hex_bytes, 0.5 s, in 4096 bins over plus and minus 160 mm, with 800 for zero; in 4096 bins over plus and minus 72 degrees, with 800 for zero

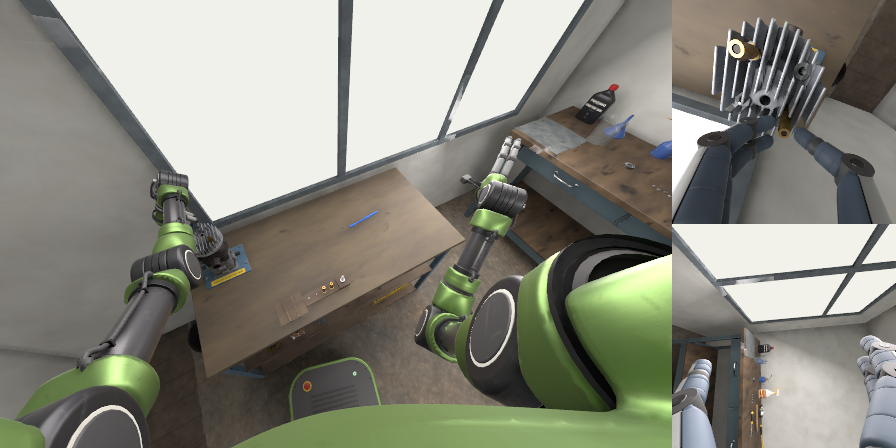R 488 493 561, 46 0 89, 0 -100 0, 126, tips 0 -87 139, 12 86 140, -12 85 140. L -560 751 491, -5 99 12, -74 5 -67, 21, tips 0 20 145, 12 -18 146, -12 -18 146. Base. Camera 1029, 0 82 57, 100 0 0

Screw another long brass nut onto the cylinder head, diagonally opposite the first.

80080080080080080000F8008008008008008008008008008137FF7E48A076618FD5D800800800800800800800800800800800800
